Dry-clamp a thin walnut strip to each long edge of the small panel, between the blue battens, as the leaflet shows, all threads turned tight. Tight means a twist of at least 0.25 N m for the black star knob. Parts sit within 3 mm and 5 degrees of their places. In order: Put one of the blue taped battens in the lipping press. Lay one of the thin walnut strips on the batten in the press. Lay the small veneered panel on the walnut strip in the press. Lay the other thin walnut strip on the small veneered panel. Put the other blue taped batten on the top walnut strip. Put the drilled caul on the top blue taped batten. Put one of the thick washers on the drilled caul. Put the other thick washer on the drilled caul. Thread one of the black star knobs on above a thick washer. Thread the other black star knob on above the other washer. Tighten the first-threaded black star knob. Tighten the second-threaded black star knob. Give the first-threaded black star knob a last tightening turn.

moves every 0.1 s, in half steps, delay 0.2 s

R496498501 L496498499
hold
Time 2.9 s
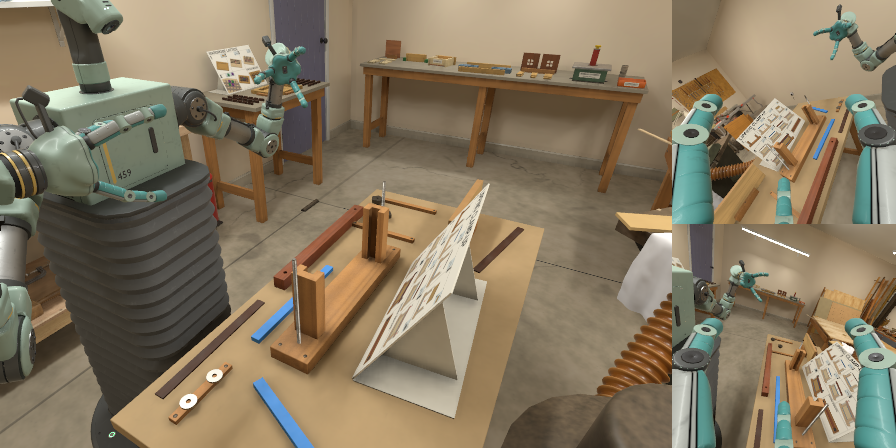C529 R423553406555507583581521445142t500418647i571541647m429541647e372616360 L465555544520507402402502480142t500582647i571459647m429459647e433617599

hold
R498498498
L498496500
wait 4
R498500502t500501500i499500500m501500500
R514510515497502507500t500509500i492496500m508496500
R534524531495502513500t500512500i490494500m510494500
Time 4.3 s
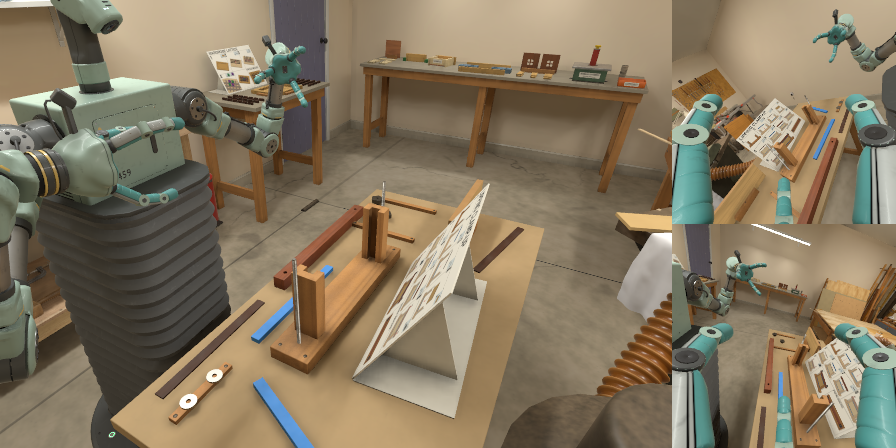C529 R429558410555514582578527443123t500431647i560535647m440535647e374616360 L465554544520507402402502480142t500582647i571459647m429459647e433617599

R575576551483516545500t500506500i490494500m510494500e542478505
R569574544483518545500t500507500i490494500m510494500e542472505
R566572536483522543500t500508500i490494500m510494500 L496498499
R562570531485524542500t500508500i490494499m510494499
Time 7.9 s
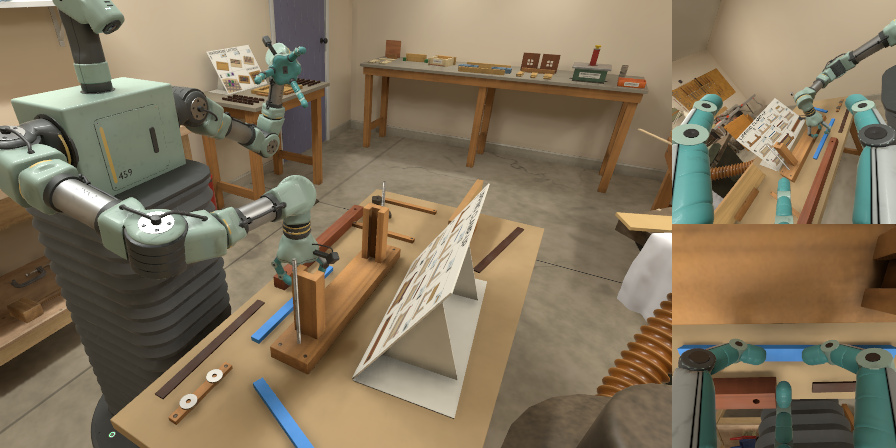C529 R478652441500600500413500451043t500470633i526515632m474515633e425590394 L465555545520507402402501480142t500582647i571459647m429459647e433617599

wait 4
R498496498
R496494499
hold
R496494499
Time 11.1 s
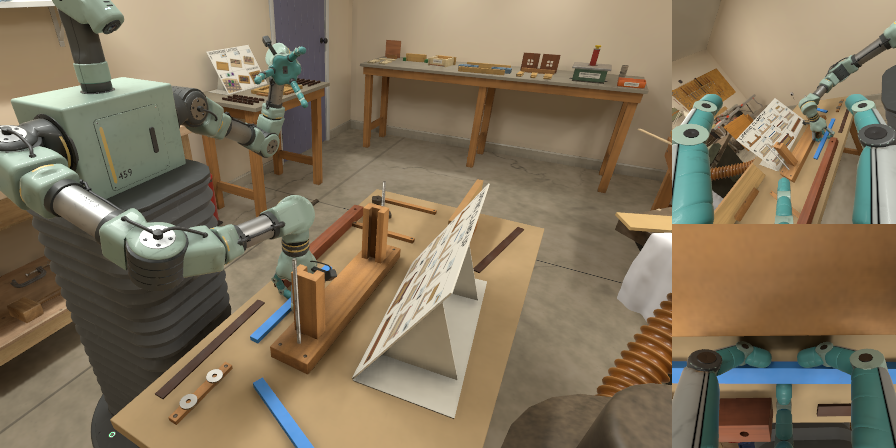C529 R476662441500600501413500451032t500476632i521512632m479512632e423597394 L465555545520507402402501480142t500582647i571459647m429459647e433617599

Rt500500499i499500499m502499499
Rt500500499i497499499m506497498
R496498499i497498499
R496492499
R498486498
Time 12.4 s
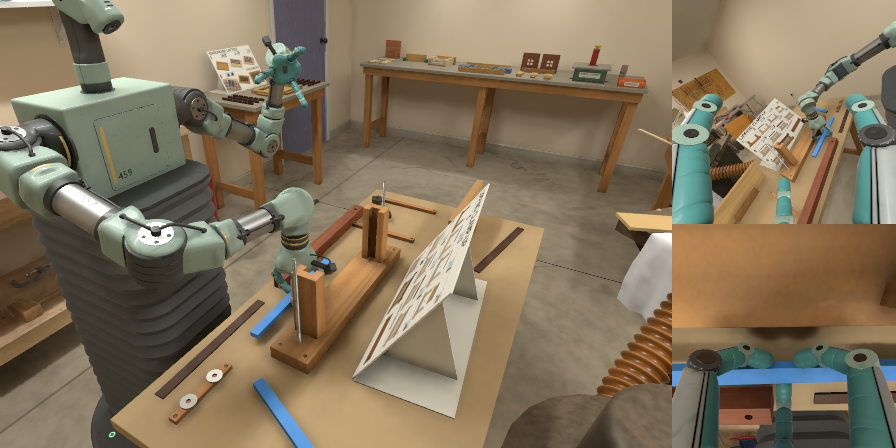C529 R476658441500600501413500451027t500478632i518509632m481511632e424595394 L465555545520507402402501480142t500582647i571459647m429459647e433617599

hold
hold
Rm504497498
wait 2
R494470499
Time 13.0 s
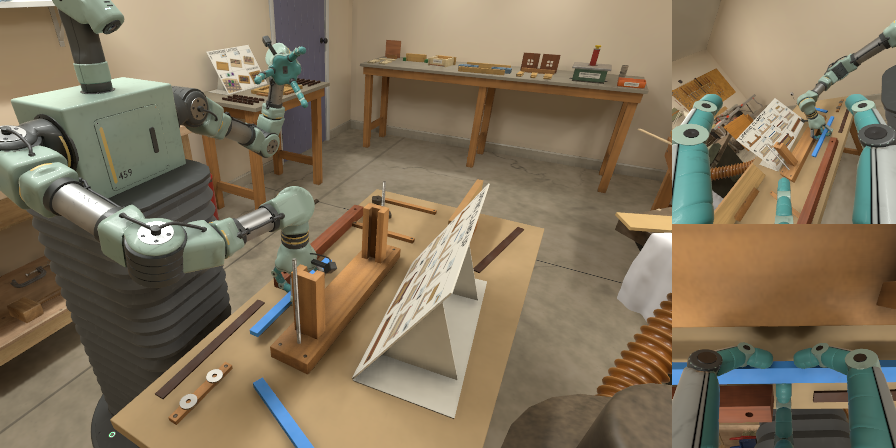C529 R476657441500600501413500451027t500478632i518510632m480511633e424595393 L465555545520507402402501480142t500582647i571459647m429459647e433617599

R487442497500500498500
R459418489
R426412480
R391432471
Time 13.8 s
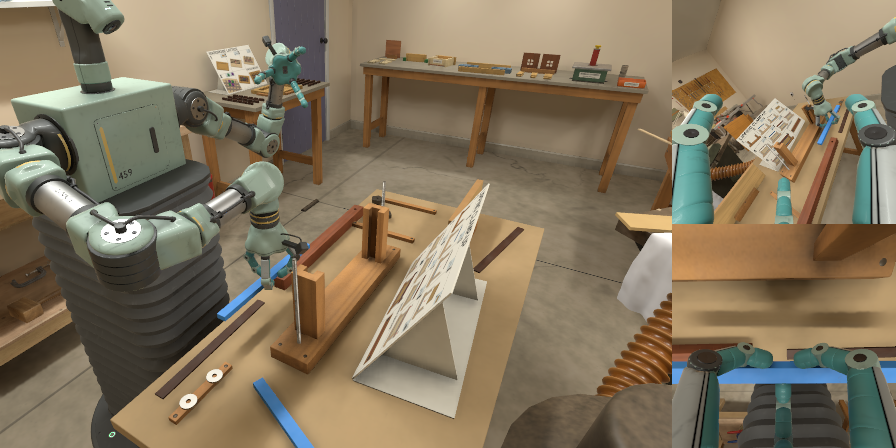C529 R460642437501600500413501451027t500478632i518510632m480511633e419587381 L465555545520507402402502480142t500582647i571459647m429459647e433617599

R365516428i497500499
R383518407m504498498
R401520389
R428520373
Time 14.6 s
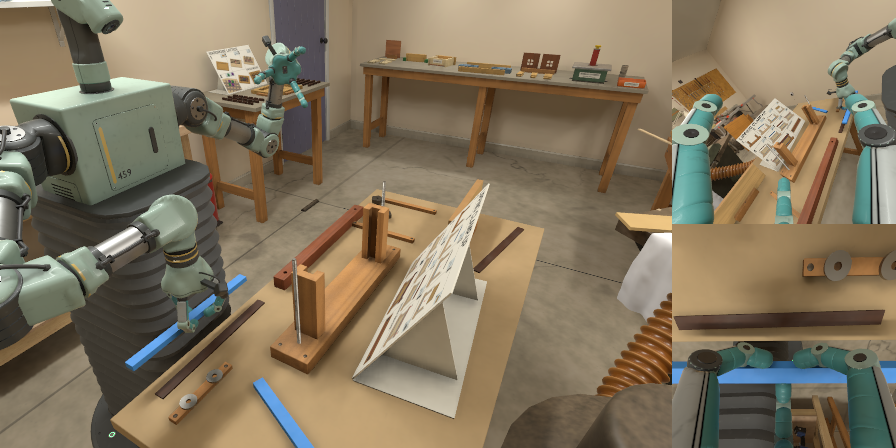C529 R427647407501600501413501451027t500478632i518509632m480511633e385590354 L465555544520507402402502480142t500582647i571459647m429459647e433617599

R490508426500500502500
R492504455
hold
Ri497501499
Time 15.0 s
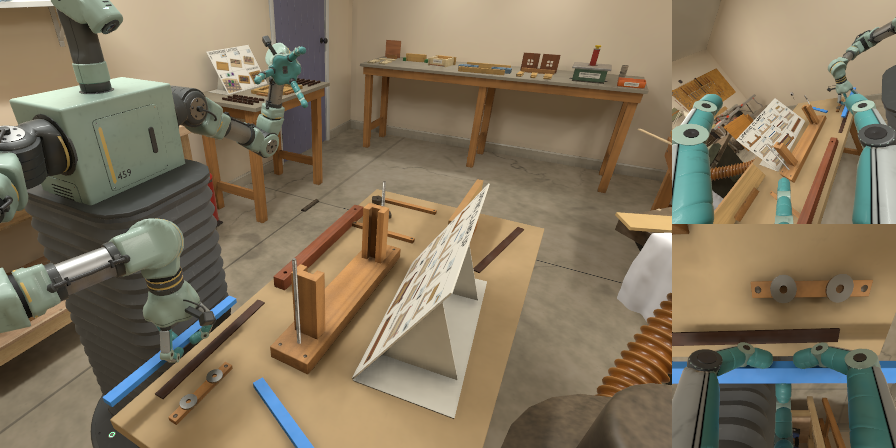C529 R425649393500600501413500451027t500478632i518509632m480511633e372587348 L465555544520507402402501480142t500582647i571459647m429459647e433617599

hold
hold
Rm504497498 B500502498
B501509490
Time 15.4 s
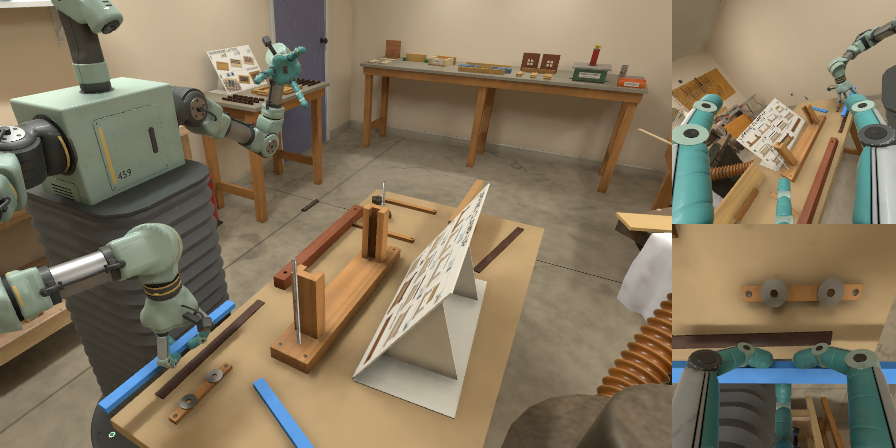C529 R425650391499600501413500451027t500478632i518509632m480511633e370587347 L465555544520507402402501480142t500582647i571459647m429459647e433617599

Ri497499499m505498498 B503520479
R501496504 B505531468
B507541458
B508549449
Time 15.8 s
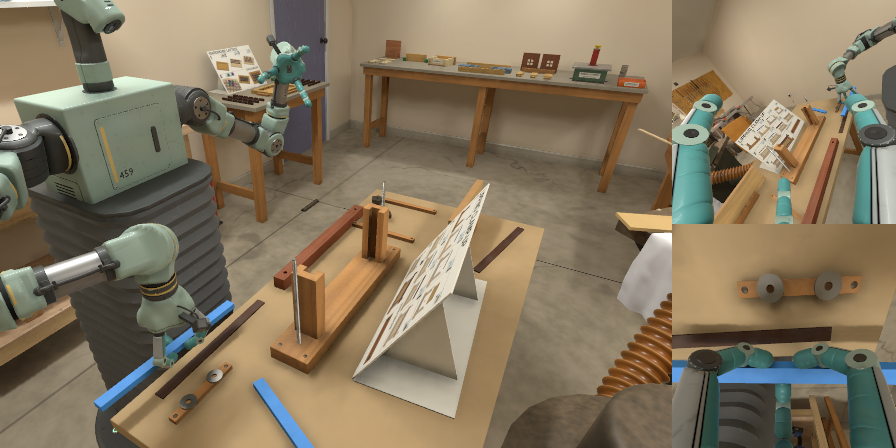C529 R424650391500600501412500453027t500478632i518509632m480510633e368587350 L468554543518507402402502482142t500582647i571459647m429459647e438617600

Ri497500499m504498498 B509555442
B511560437
B512563434
B512564432
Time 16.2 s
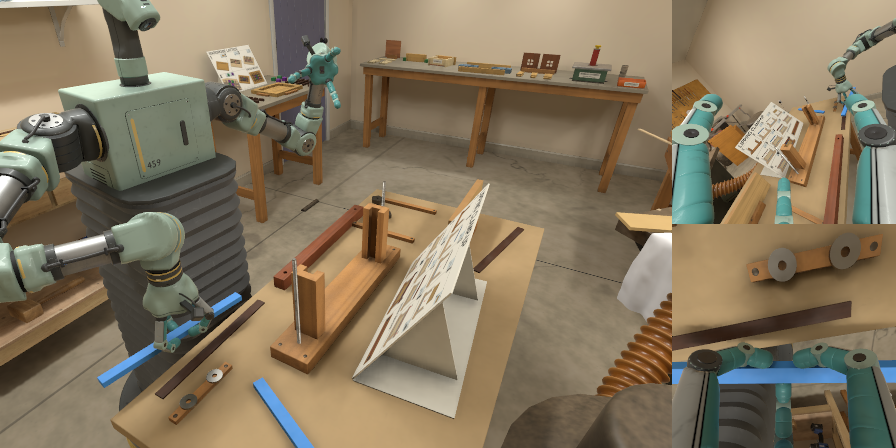C529 R422649401500600501405500468027t500478632i518509632m480511633e361587366 L491555544501507400400501499142t500582647i571459647m429459647e465617604

B512563433
B511560436
B510556441
B508550448
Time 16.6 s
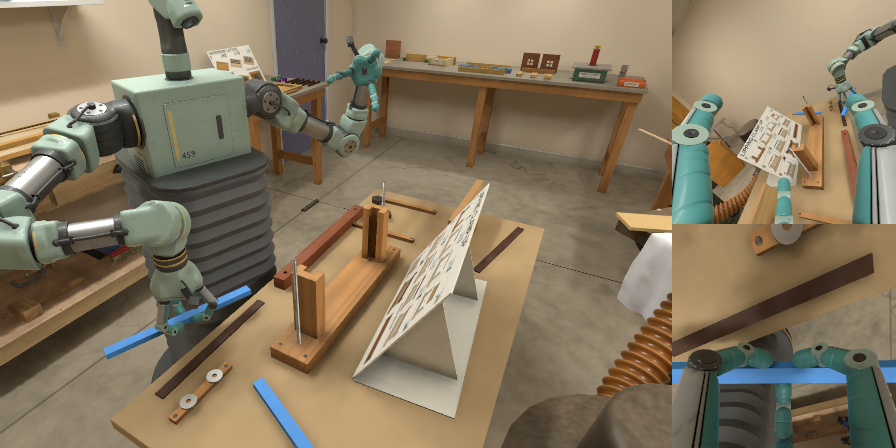C529 R422649410500600501401500485027t500478632i518509632m480511633e355587389 L514555540484507401401501516142t500582647i571459647m429459647e503617602

B507542456
B505533465
B503523476
B502512487
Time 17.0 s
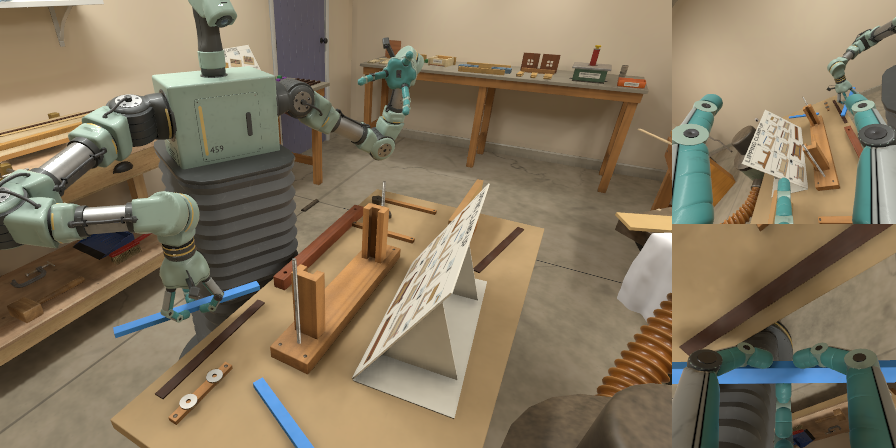C529 R423649420500600501400500502027t500478632i518509632m480511633e353587408 L536555532468507406405501532142t500582647i571459647m429459647e533617596

hold
hold
Ri497501498
hold
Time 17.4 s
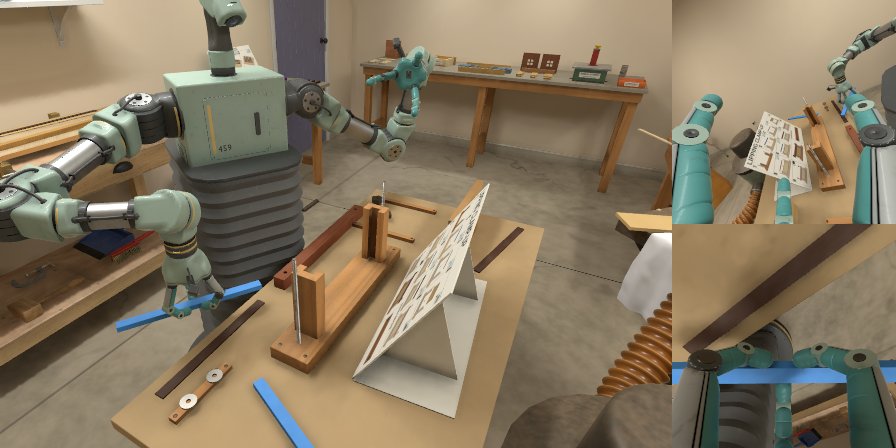C529 R423650421500600501400500505027t500478632i518509632m480511633e352587414 L539555529465507407407501535142t500582647i571459647m429459647e542617593

Rm504497498
hold
hold
Ri497500499m505498498
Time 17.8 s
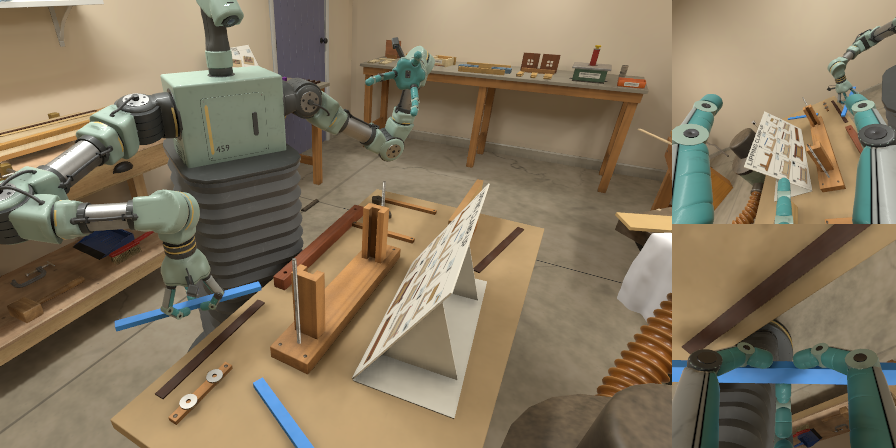C529 R423649421500600501400500505027t500478632i518509631m480510633e353587414 L539555529465507407406501535142t500582647i571459647m429459647e541617593

hold
R497498500
hold
hold
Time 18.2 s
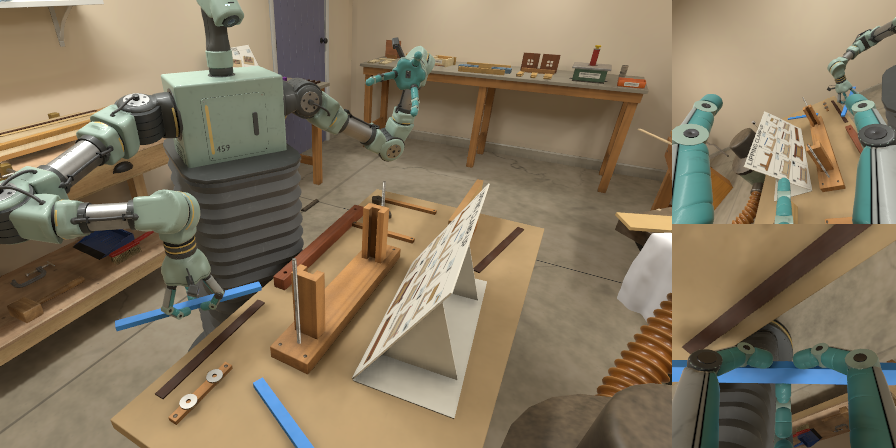C529 R423650421500600501400500505027t500478632i518509631m480511633e353587414 L539555529465507407406501535142t500582647i571459647m429459647e541617593

R511474506496498499500
R527450510492494494500
R554432517480490489500
R575426524472486480500
R591432528465482476500
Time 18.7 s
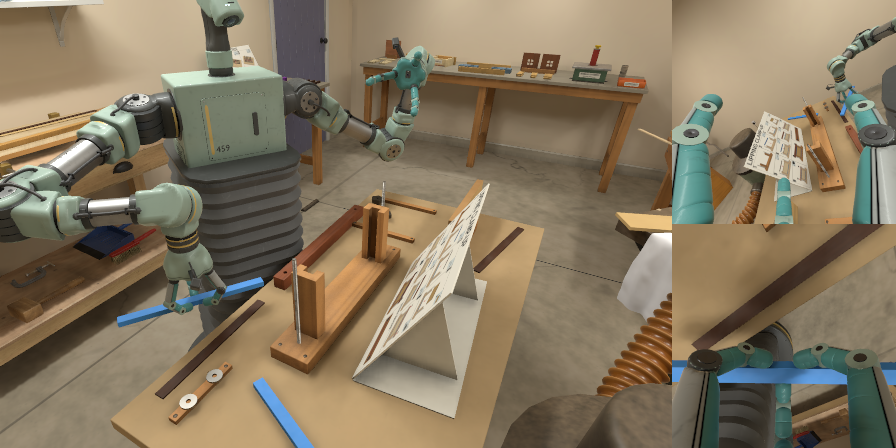C529 R425645421501600498400501504027t500478632i518509631m480511633e354585413 L539555529465507407406501535142t500582647i571459647m429459647e541617593

R599436531465480473500
R609438532475476477500
R619436534484474484500
R627434534493470490500
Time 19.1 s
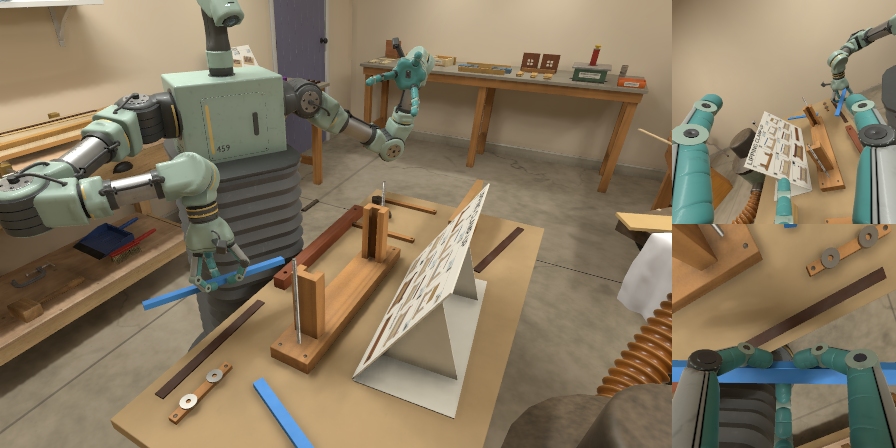C529 R440635425515597481401513493027t500478632i518509631m480511633e365581410 L539555529465507407406501535142t500582647i571459647m429459647e541617593

R632434532497468494500
R633434534497468497500
R633434534497468497500
R633434537496470496500
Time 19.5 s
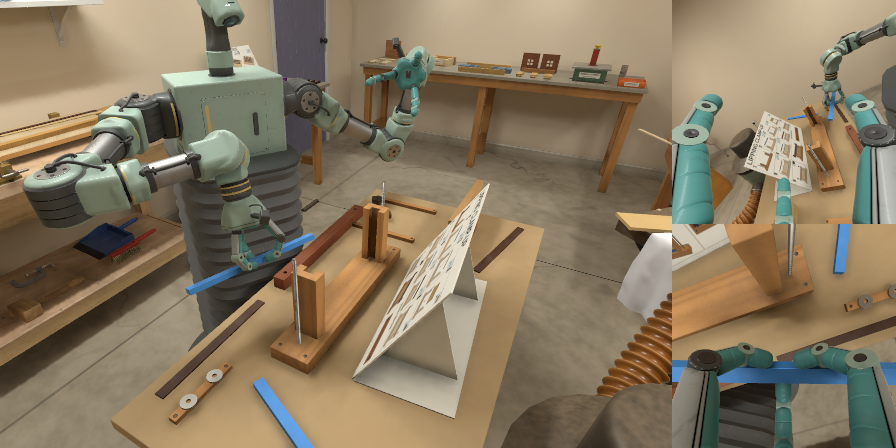C529 R461625430523595480405518476027t500478632i518509631m480511633e383576409 L539555529465507407406501535142t500582647i571459647m429459647e541617593

R633436537496470496500e623466529
R633438537497472494500e619466537
R632442535497474497500e616470542
R623456532497480503500e616464551
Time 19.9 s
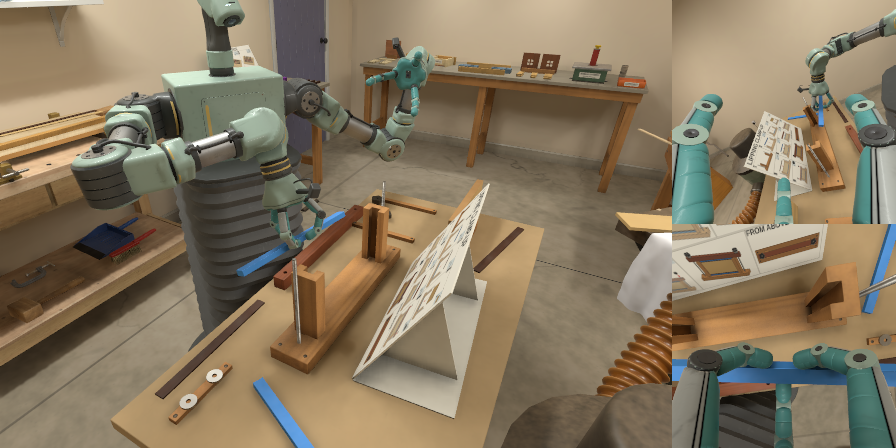C529 R482615436527595482410518460027t500478632i517509631m480511633e403569412 L539555529465507407406501535142t500582647i571459647m429459647e541617593

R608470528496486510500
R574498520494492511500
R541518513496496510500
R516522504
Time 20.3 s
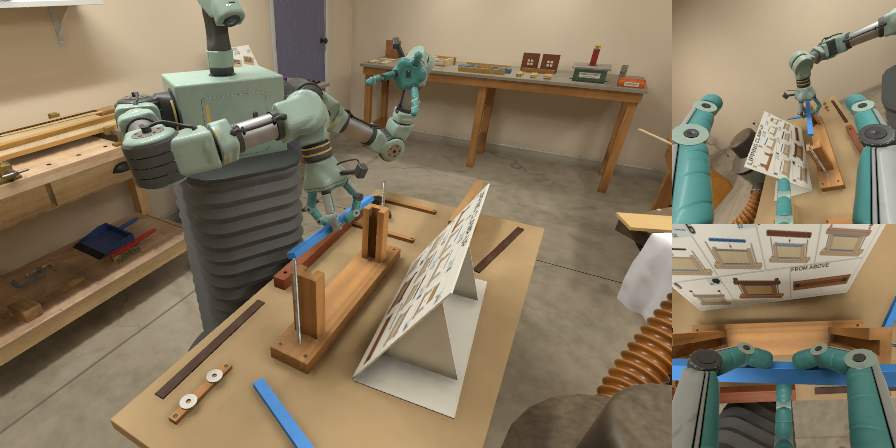C529 R502609441526595484414515451027t500478632i517509631m480511633e421563419 L539555529465507407406501535142t500582647i571459647m429459647e541617593

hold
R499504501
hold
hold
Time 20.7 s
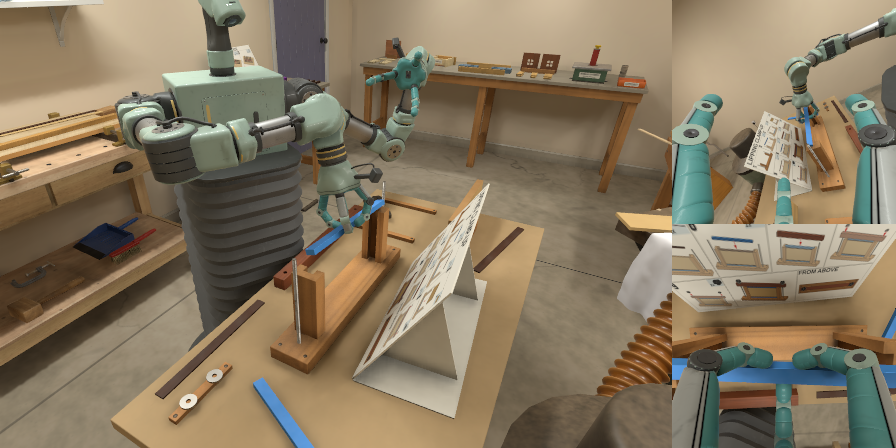C529 R506612442523596483414511449027t500478632i517509631m480511633e428562423 L539555529465507407406501535142t500582647i571459647m429459647e541617593

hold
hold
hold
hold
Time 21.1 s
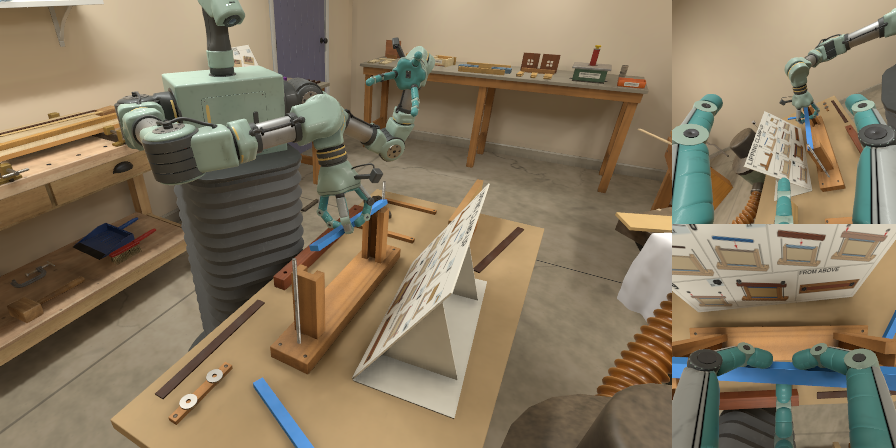C529 R506612442523596483415512449027t500478632i517509631m480511633e428562423 L539555529465507407406501535142t500582647i571459647m429459647e541617593

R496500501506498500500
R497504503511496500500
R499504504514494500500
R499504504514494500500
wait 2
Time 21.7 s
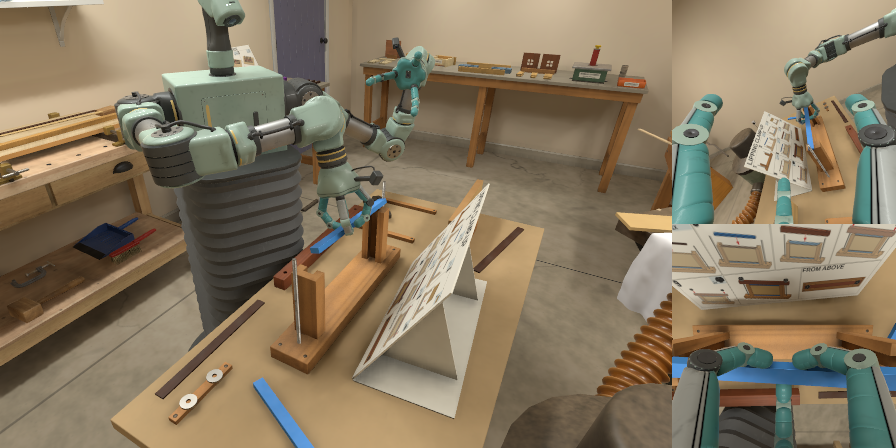C529 R506613442523596487415514449027t500478632i517509631m480511633e427564422 L539555529465507407406501535142t500582647i571459647m429459647e541617593

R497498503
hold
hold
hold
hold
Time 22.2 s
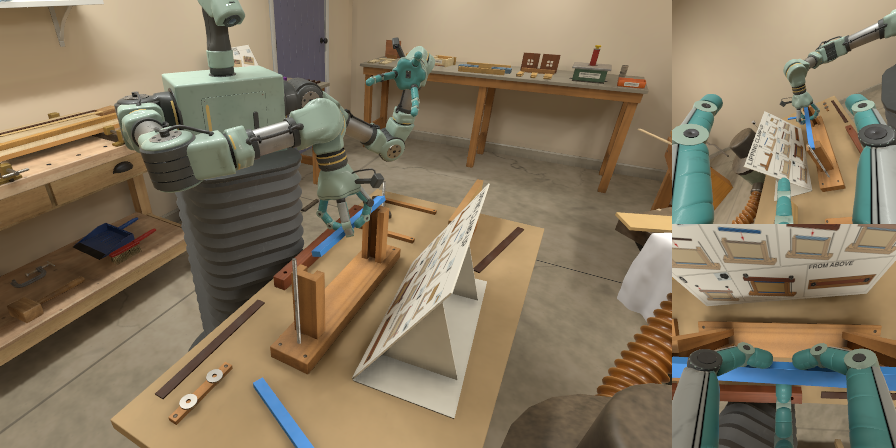C529 R506614443523597492416516448027t500478632i517509631m480511633e427565422 L539555529465507407406501535142t500582647i571459647m429459647e541617593

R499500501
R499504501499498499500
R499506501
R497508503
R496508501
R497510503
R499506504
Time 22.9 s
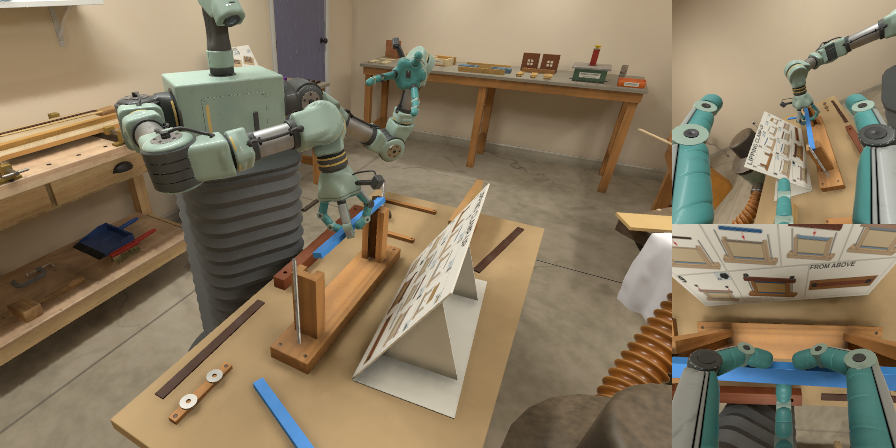C529 R506615443524597491417516447027t500478632i517509631m480511633e427566422 L539555529465507407406501535142t500582647i571459647m429459647e541617593

R501504507
R500500506501500499500
R499502504
R496502501504500499500
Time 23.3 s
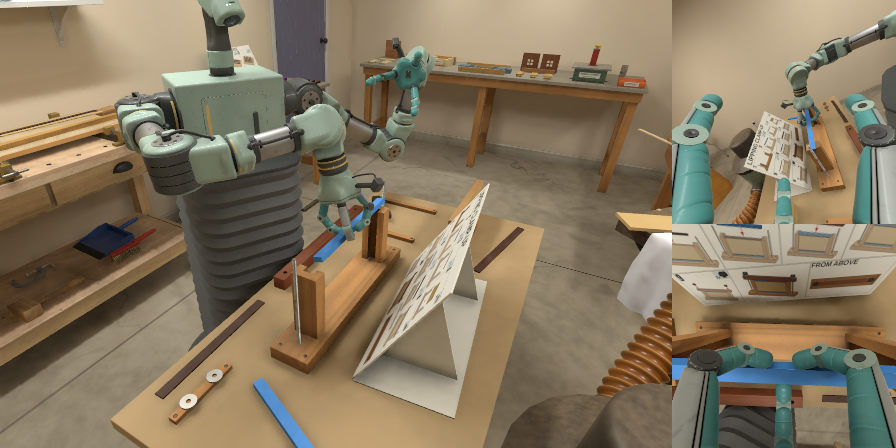C529 R506616443524597491417516447026t500478632i517509631m480511633e427567422 L539555529465507407406501535142t500582647i571459647m429459647e541617593

R496504501506500500500
R494502500506500503500
R493500501508500508500
R494500500511500517500
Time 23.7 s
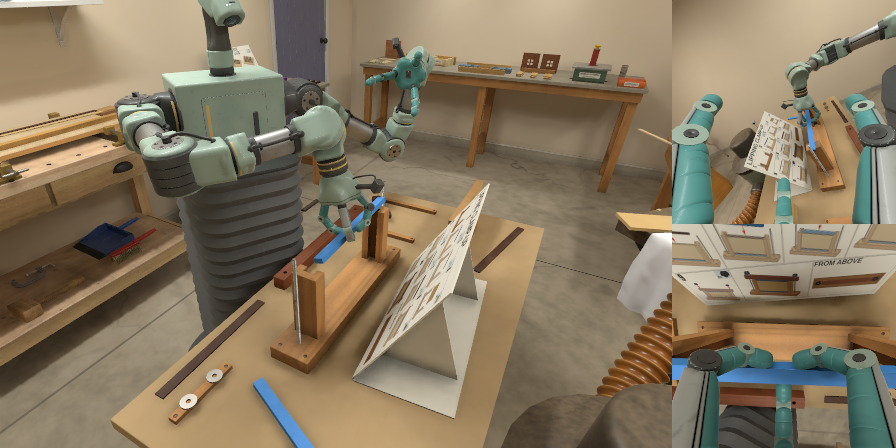C529 R507617444524597492417517447026t500478632i517509631m480511633e427568422 L539555529465507407406501535142t500582647i571459647m429459647e541617593

R497500500514500525500
R499502499516500530500
R499502499516500530500
R499504499514500525500
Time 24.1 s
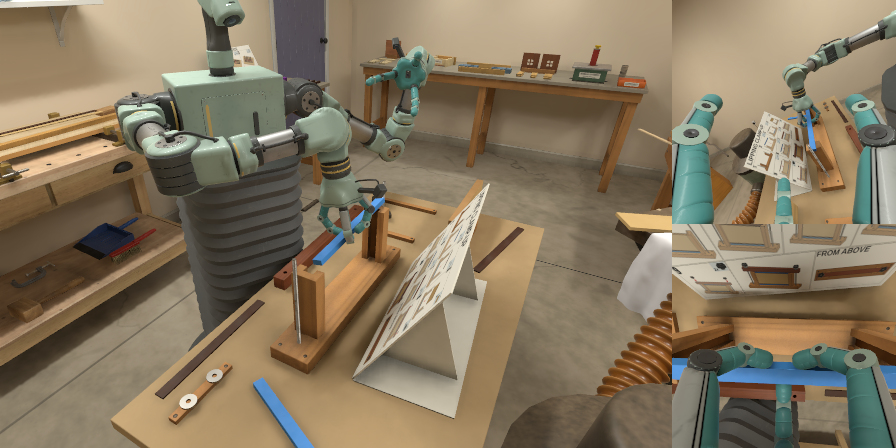C529 R506618444517599498416514448026t500478632i517509631m480511633e429567423 L539555529465507407406501535142t500582647i571459647m429459647e541617593

R499506499513500521500
R499506499509500514500
hold
hold
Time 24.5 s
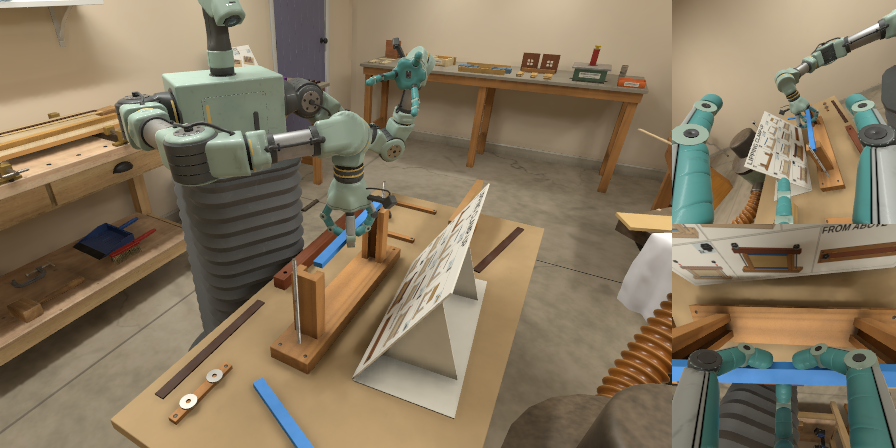C529 R506619443502600507414505449026t500478632i517509631m480511633e435565428 L539555529465507407406501535142t500582647i571459647m429459647e541617593

hold
hold
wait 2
R497482503
R497466503
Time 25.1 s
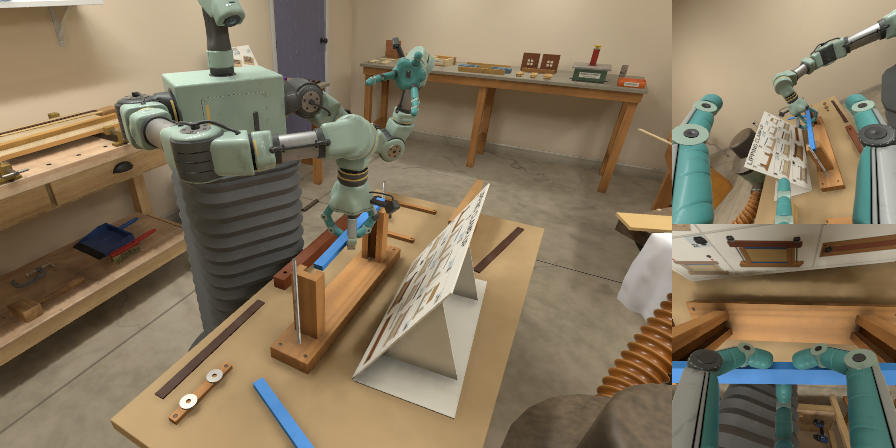C529 R506620443498600509414503449026t500478632i517509631m480511633e437564429 L539555529465507407406501535142t500582647i571459647m429459647e541617593

R497454503
R496452501
R497464500
hold
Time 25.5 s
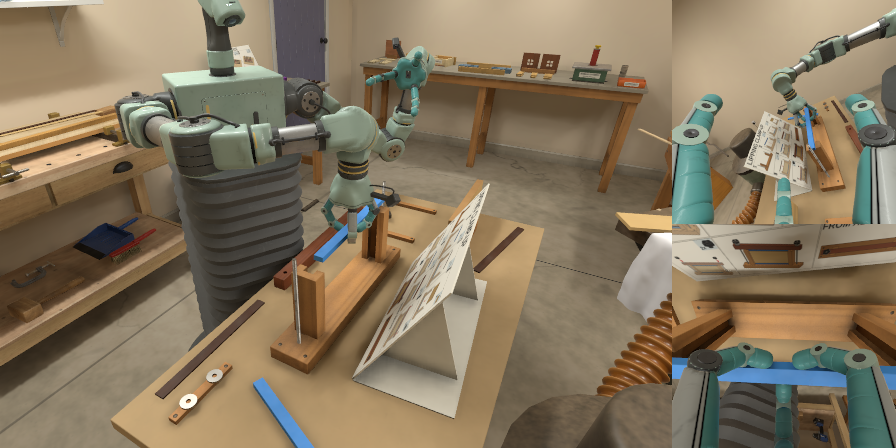C529 R506615444498600509414503449026t500478632i517509631m480511633e437562429 L539555529465507407406501535142t500582647i571459647m429459647e541617593

hold
hold
hold
hold
hold
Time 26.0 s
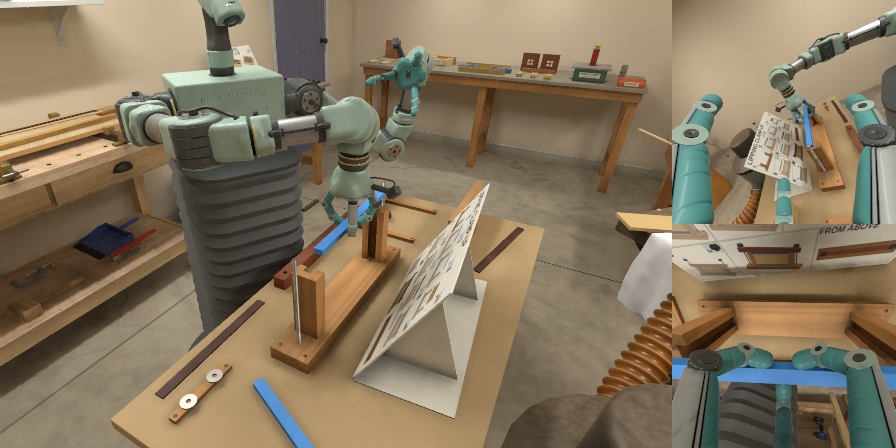C529 R506612443498600509414503449026t500478632i517509631m480511633e437559430 L539555529465507407406501535142t500582647i571459647m429459647e541617593

R496498504496500493500
R496500504490500487500e484516487
R496502507483500477500
R497504508480500472500
R497502508480502469500
R497502508482500470500
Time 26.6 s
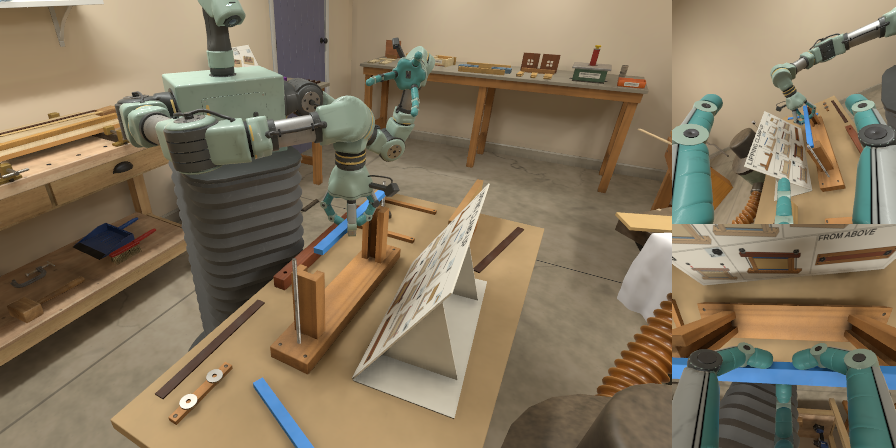C529 R506612444504600504414505449026t500478632i517509631m480511633e435561428 L539555529465507407406501535142t500582647i571459647m429459647e541617593

R499502507484500476500
R497502506487500482500
hold
R497498503
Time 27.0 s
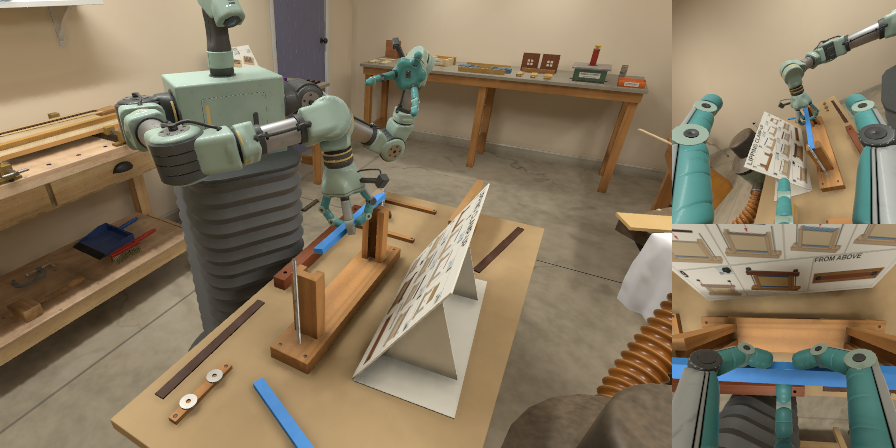C529 R507613444520598494416513448026t500478632i517509631m480511633e430564424 L539555529465507407406502535142t500582647i571459647m429459647e541617593

hold
hold
hold
hold
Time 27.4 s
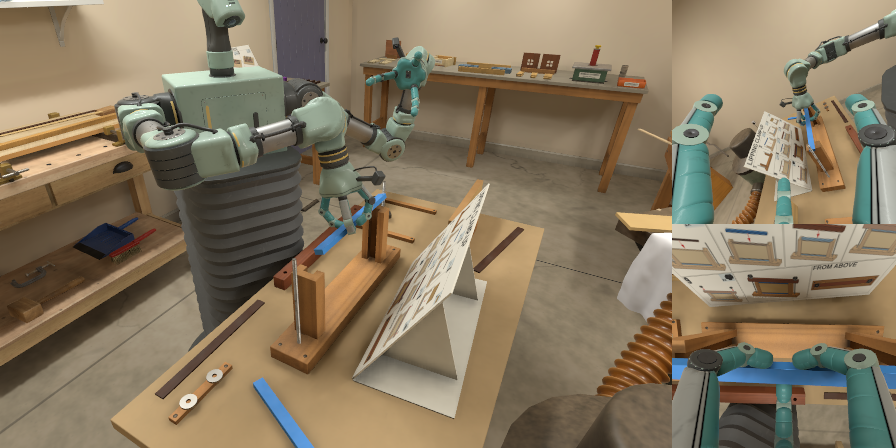C529 R507613445524597491416516448026t500478632i517509631m480511633e428565423 L539555529465507407406501535142t500582647i571459647m429459647e541617593

hold
R491496492497500500500
R489496483
R489496480496500501500
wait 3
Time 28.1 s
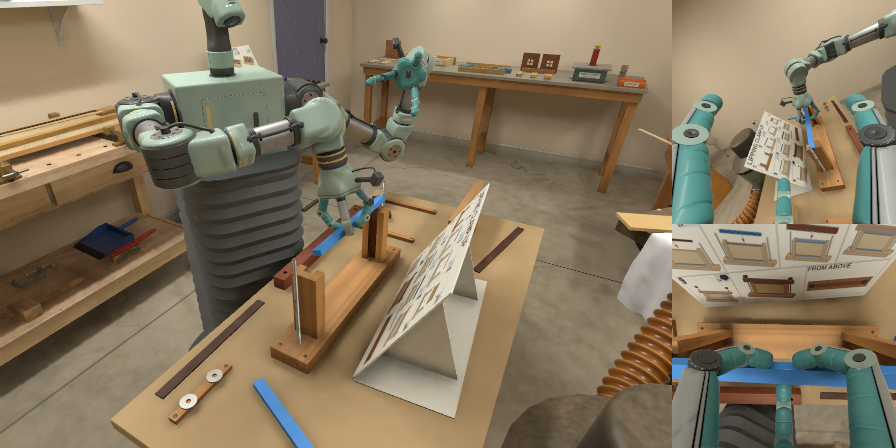C529 R506613442524597489416515447026t500478632i517509631m480511633e427564422 L539555529465507407406501535142t500582647i571459647m429459647e541617593

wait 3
R496500501501500499500
R496504501504500499500
R497508500
R497508500
